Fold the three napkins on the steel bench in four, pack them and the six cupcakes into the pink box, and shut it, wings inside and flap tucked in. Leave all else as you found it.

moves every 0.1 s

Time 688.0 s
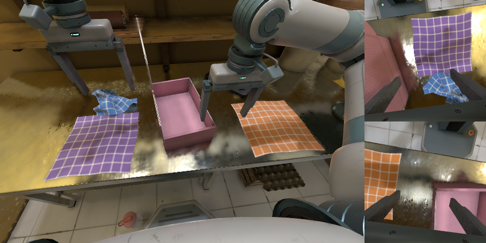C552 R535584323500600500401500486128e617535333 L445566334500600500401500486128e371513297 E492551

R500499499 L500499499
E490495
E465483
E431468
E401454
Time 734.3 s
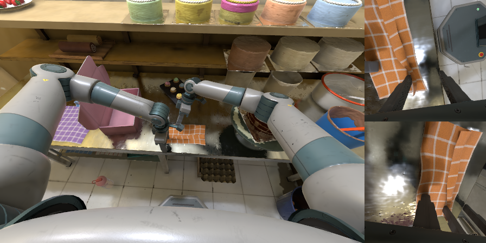C555 R493666357469591471497469405000e584591330 L480667329500600500492500400072e401569335 E503554

L498499490
L498499490
L498499490
L498499490
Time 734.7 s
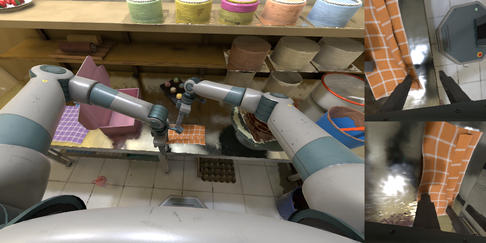C555 R493666357469591471497469405000e584591330 L479667326500600500492500400072e400569334 E503554

L498499489
L498499490
L498499492
L499499496
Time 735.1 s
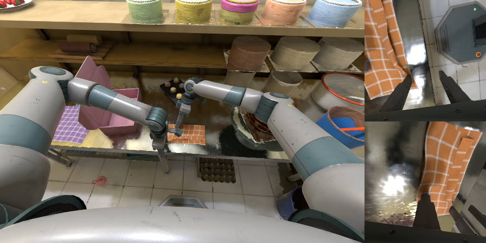C555 R493666357469591471497469405000e584591330 L478666323500600500492500400072e399570334 E503554

hold
hold
R501498499 L501496499
R502494499 L501493498
R503490500 L501490498
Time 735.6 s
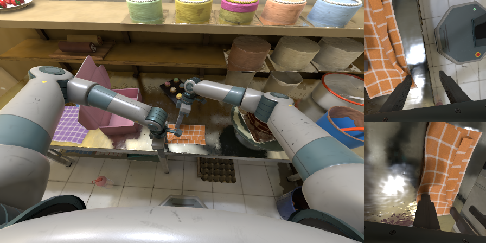C555 R493665357470591471497469405000e584591330 L478666322500600500492500400072e399570334 E503554

R505486500500500500510 L500488497
R508487498501500500500 L500487497
R512489496502500499520 L500488498500500500490
R518492494504500497500e516489500 L503490501
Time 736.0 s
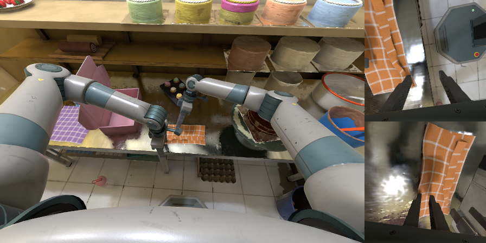C555 R496662357470591472497470405020e587589330 L478662322500600500492500400070e399567334 E503554

R523492492505500495510 L506491504499500499481
R529493489506500493500 L511492510498500498500
R533494487507500492510 L514493514497500497489
R535494486508500491500 L518494520496500496500e507493504
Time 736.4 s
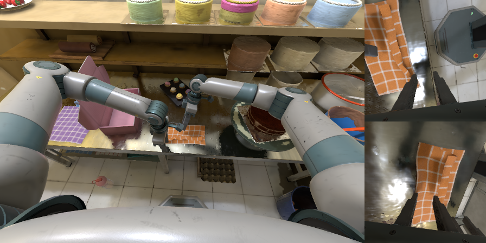C555 R504660354476595478495477403040e595585329 L481659325502600498492498400040e399566334 E503554

R535495486508500490510 L521494523495500496490
R534496485508500490500 L523495526495500495500
R530496486507500491510 L524495526495500495490
R526497486506500492500 L523497524495500494500
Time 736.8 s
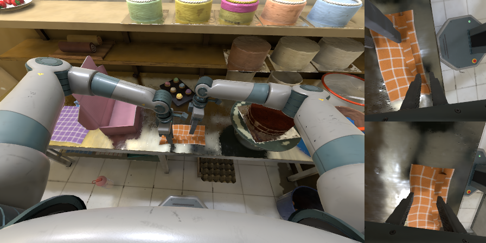C555 R516658350487598488493487401060e603580327 L488658333507599492492493401020e402564336 E503554

R520498487505500494500 L522497523495500494496
R514499489504500495500 L519499522495500495500
R510500490504500496504 L518500521495500495497
R507501490503500496500 L518502521494500494500
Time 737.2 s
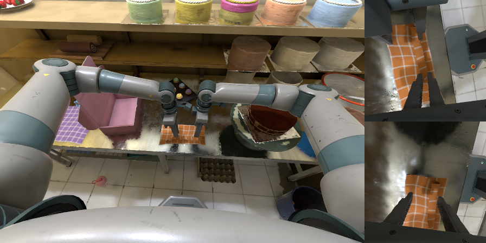C555 R521658346493600494492493401064e607579326 L495657341513598486491487401013e406566337 E503554

R506502490503500497500 L519503521494500494497
R505504490502500497500 L519504522494500494500
R504504490502500497504 L518505521494500494500
R504505490502500497500 L518505520494500494500
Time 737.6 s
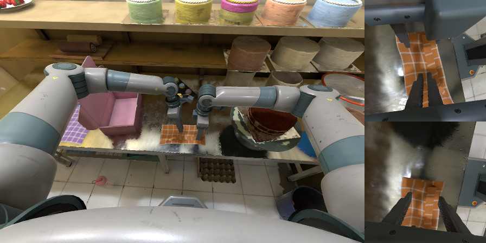C555 R523659343497600497491497400068e607579325 L501659349520596478489480403010e410570338 E503554

R503504491 L516506519494500494496
R503505492502500498500 L515505517495500494500
R503504493502500498504 L513505515495499495495
R502504494 L510503512496499496500
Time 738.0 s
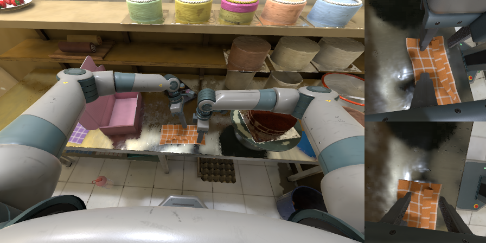C555 R525661341499600499491499400072e607580325 L506661355526592471488473404000e415575338 E503554

R501502495 L508502509498500497500
L504501505499500498500
R500500498
hold
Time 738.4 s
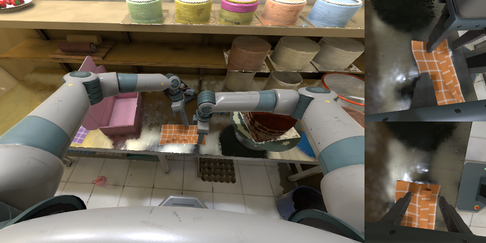C555 R525662340500600500492500400072e607581325 L508662358529591469487471405000e417577338 E503554

L500499499
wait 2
R498501498 L499501498
R497503497e496500502 L499503497
R495506495 L498505496
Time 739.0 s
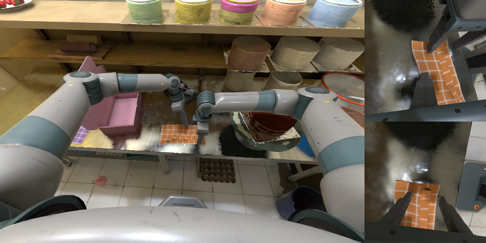C555 R524662339500600500492500400072e607581325 L508662358529591469488472405000e417577338 E503554

R494507495 L498506495
R493508494 L497507495
R493508494 L497508494
R494507494 L497507495
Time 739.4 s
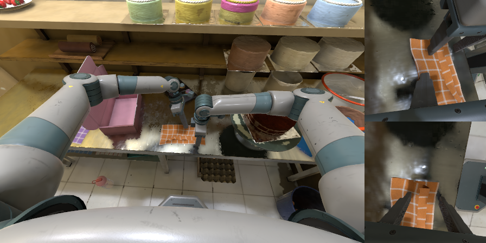C555 R522665338500600500491500400072e605583325 L507665356529591469488472405000e416578338 E503554

R495505495 L498505496
R497503497
L499502497
hold
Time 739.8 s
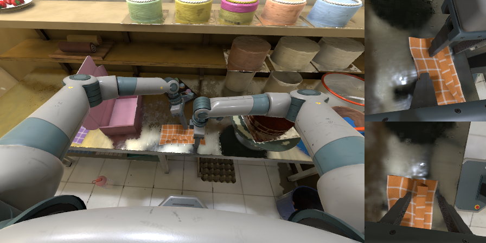C555 R521667337500600500492500400072e604584326 L507666356529591469488472405000e416579337 E503554

hold
hold
R499499495
R499499491
R499499488
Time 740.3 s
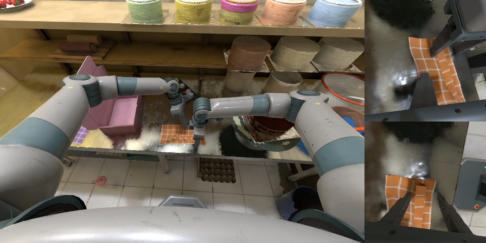C555 R521667336500600500491500400072e604584326 L507666356529591469488472405000e416579337 E503554

R499499487
R499499487
R499499487
R499499488
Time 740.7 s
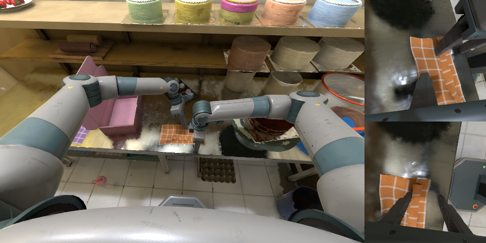C555 R521667331500600500491500400072e604585325 L507666356529591469488472405000e416579337 E503554

R499499488
R499499488
R501499488
R501499488
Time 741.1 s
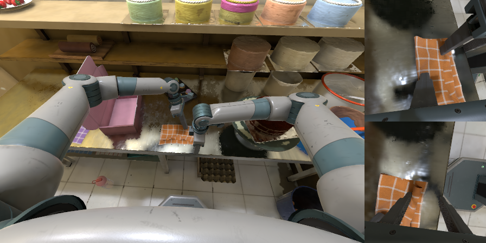C555 R521667328500600500492500400072e604586325 L507666356529591469488472405000e416579337 E503554

R502499489
R502499489
R502499489
R502499489
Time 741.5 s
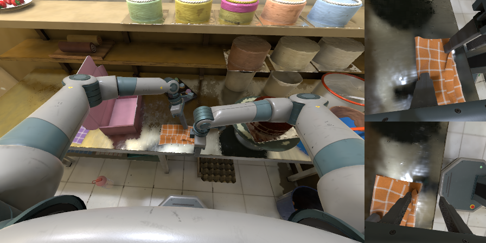C555 R521666324500600500492500400072e605587324 L507666356529591469488472405000e416579337 E503554

R502499489
R502499489
R502499489
hold
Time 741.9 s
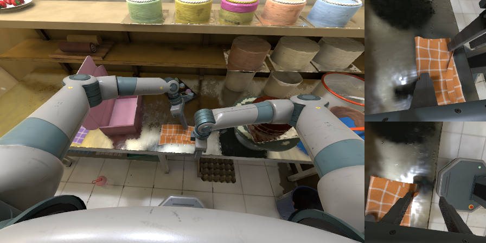C555 R522666321500600500492500400072e606587323 L507666356529591469488472405000e416579337 E503554

hold
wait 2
R501500499
R503501499
R505501499
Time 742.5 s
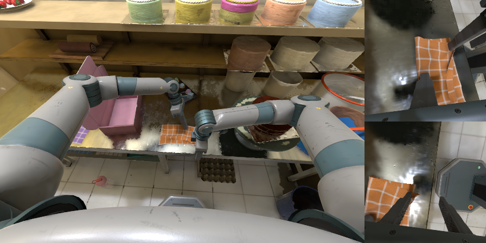C555 R523667320500600500492500400072e606588323 L507666356529591469488472405000e416579337 E503554

R507500500
R507499501
R508499501
R508499501
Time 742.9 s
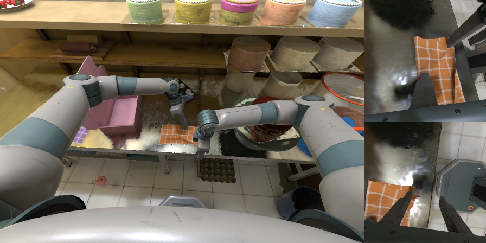C555 R525667321500600500492500400072e609587322 L507666356529591469488472405000e416579337 E503554

R508499501
R508499501
R507499501
R505500500
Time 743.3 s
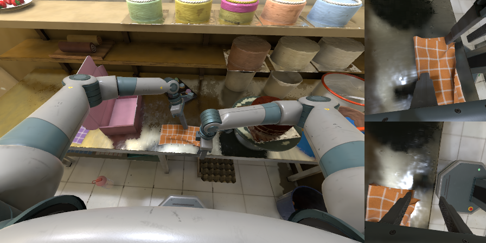C555 R528667322500600500492500400072e611587321 L507666356529591469488472405000e416579337 E503554

R503500500
hold
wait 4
R501500499 L498499497
R502500499 L496497496
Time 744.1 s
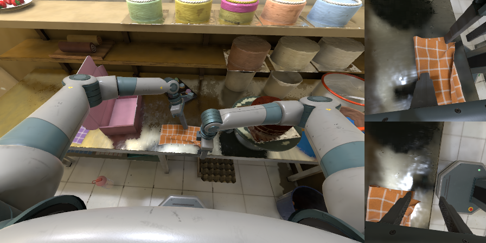C555 R528667322500600500492500400072e612586321 L507666356529591469488472405000e416579337 E503554

R503501499 L493494495
R503501499 L492493494e493493500
L491494492503500499500
L490498489507499499500
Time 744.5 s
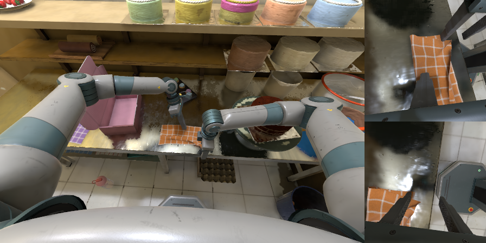C555 R529667322500600500491500400072e613586320 L505664354529591470487472405000e413577337 E503554

L488501486513498498500
L488502483516497497500
L489502480516497497500
L493501479513498497500
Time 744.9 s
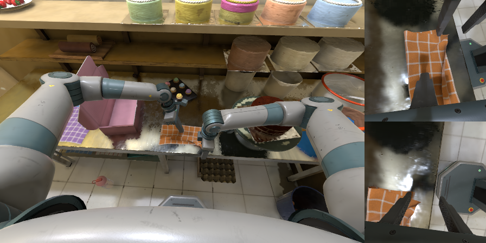C555 R530667322500600500492500400072e613586320 L501665349532594486490489401000e402575334 E503554

L496500479508499498500
L499500481
L500500481
L500500481
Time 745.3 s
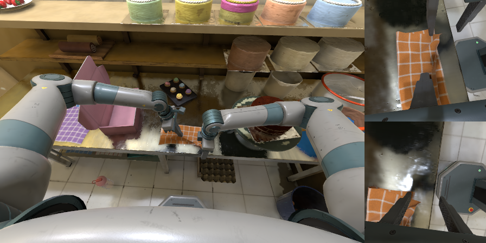C555 R530667322500600500492500400072e613586320 L500665343534594493491496401000e398575332 E503554

L500500481
L500499482
L500499483
L500499485
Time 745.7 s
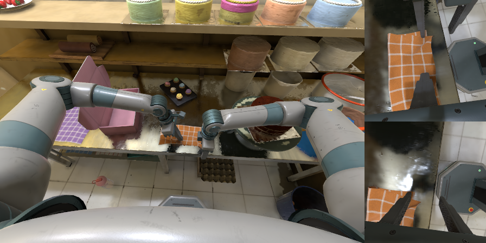C555 R530667322500600500492500400072e613586320 L500665337534594493491496401000e397576331 E503554

L499500485
L499500486e500500500
L499499488
L500498490
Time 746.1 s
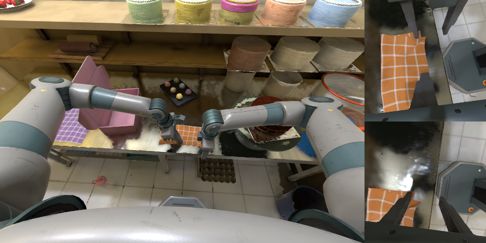C555 R530667322500600500491500400072e613586320 L500665332534594493491496401000e396576331 E503554

L499495492
L497491494
L495488495
L495486497
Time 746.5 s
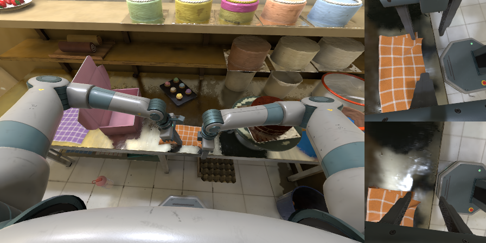C555 R530667322500600500492500400072e613586320 L499663330534594493491496401000e395575330 E503554

L496490498
hold
hold
hold
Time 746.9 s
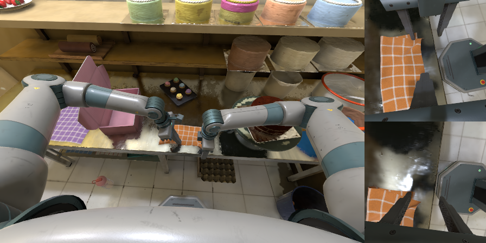C555 R530667322500600500491500400072e613586320 L498661330534594493491496401000e394574330 E503554

R500496498500501500500 L496494500500499501500
R500492498500503500500 L492488501500499503500
R500487499500505500500e500491503 L487481502501498504500
R500484499500507500500 L484477502501498506500
